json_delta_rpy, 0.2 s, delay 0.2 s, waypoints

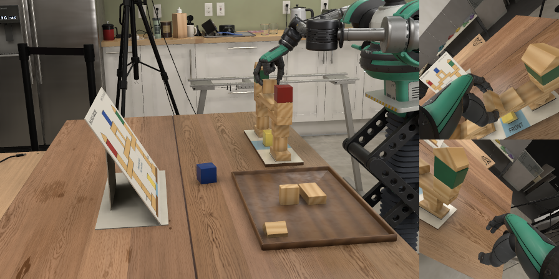R 330 -520 204, -1 0 -100, 100 0 -1, 56, tips 15 11 125, 24 82 126, 6 82 126, -10 40 66, -22 39 60. L 411 -202 243, 1 0 -100, -100 0 -1, 46, tips 15 -16 124, 24 -77 125, 7 -77 125, -10 -43 56, -22 -42 51. Base. Camera 816 1699 580, -9 -96 -28, -99 10 -2

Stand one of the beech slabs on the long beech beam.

{"right": {"position": {"x": 0.4, "y": 0.8, "z": 0.3}, "rotation": {"roll": -0.1, "pitch": -0.1, "yaw": 0.3}, "grip": 0.59, "thumb": {"thumb_x": -0.8, "thumb_y": -0.6, "thumb_z": 0.0}, "index": {"index_x": 0.0, "index_y": -0.5, "index_z": 0.0}, "middle": {"middle_x": 0.0, "middle_y": -0.1, "middle_z": 0.0}, "ring": {"ring_x": -0.1, "ring_y": 0.3, "ring_z": -0.7}, "little": {"little_x": 0.7, "little_y": 0.8, "little_z": -0.9}}, "left": {"position": {"x": 0.9, "y": 1.2, "z": -9.4}, "grip": 0.33, "thumb": {"thumb_x": 0.0, "thumb_y": -1.5, "thumb_z": 0.0}, "index": {"index_x": 0.0, "index_y": 0.5, "index_z": 0.0}, "middle": {"middle_x": -0.1, "middle_y": 0.5, "middle_z": 0.0}, "ring": {"ring_x": -0.1, "ring_y": -0.2, "ring_z": -0.2}, "little": {"little_x": 0.4, "little_y": 0.0, "little_z": -0.1}}, "base": {"forward": 0.2, "left": -0.2, "turn_left": 0.0}}
